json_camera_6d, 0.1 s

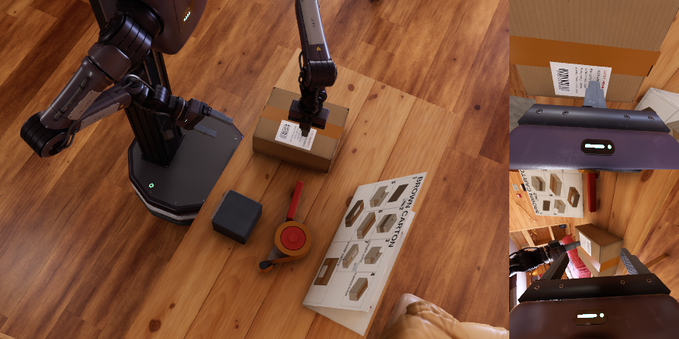R -103 -125 1649, 85 35 39, -49 28 82, 99. L 156 -115 1700, -2 48 88, 95 29 -13, 0. Base. Camera 1624, 0 -42 -91
{"right": {"position": [-0.103, -0.125, 1.649], "rotation": [-0.180, 0.893, -0.413, -0.494, 0.281, 0.823], "gripper": 0.099}, "left": {"position": [0.156, -0.115, 1.700], "rotation": [0.314, -0.828, 0.464, 0.949, 0.285, -0.133], "gripper": 0.000}, "base": [0.000, 0.000, 0.000]}

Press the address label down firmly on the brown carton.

{"right": {"position": [-0.103, -0.125, 1.649], "rotation": [-0.180, 0.893, -0.413, -0.494, 0.281, 0.823], "gripper": 0.099}, "left": {"position": [0.142, -0.119, 1.703], "rotation": [0.314, -0.829, 0.464, 0.949, 0.286, -0.131], "gripper": 0.000}, "base": [0.000, 0.000, 0.000]}
